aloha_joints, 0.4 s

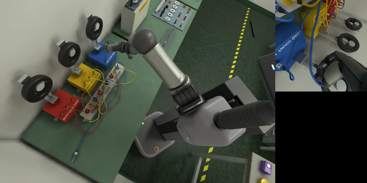R joints 142 48 -72 106 -39 67 -40, 214 -678 182, 6 -89 -44, 100 6 1, 0, tips 15 28 90, 16 46 92, 6 37 53, -9 36 48. Torso joints 813. Base. Camera 428 -128 891, -31 -24 -92, -86 48 17
[2.480, 0.830, -1.253, 1.844, -0.676, 1.170, -0.701, 0.00, 0.015, 0.028, 0.090, 0.016, 0.046, 0.092, 0.006, 0.037, 0.053, -0.009, 0.036, 0.048, 0.813, 0.000, 0.000, 0.000]

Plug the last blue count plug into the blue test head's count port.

[2.402, 1.043, -1.069, 1.737, -0.590, 1.216, -0.950, 0.00, 0.015, 0.033, 0.088, 0.017, 0.041, 0.089, 0.006, 0.037, 0.054, -0.009, 0.036, 0.048, 0.814, 0.000, 0.000, 0.000]
